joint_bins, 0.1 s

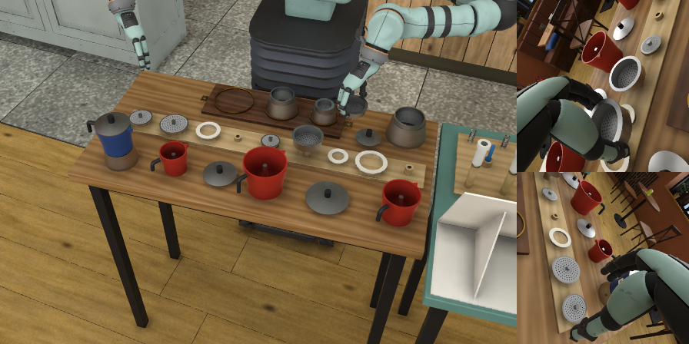R joints 24 89 -13 115 114 -65 8, 455 -335 972, 0 0 -100, 77 64 1, 74, tips 13 -4 105, 18 83 105, 3 82 105. L joints 52 73 -44 129 80 -79 59, 454 207 932, 2 10 -100, -86 51 4, 50, tips 13 -7 104, 18 -70 105, 3 -71 105. Torso joints 227. Base. Camera 1501 292 1788, -66 -20 -73, -28 96 -1

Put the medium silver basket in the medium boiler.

128 128 128 128 128 128 128 232 128 128 128 128 128 128 128 128 128 139 115 119 133 128 111 149 113 128 128 128 128 128 128 128 128 128 128 128 128 128
